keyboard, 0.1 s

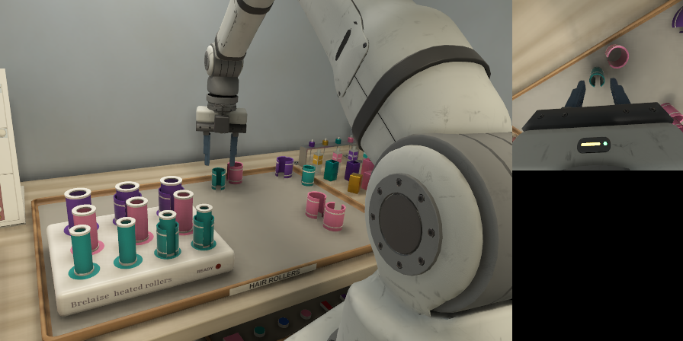R -65 299 854, 0 100 0, 99 0 11, 47. Camera 376, 2 35 94, 100 -7 0

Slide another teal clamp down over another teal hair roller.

> f9 s1
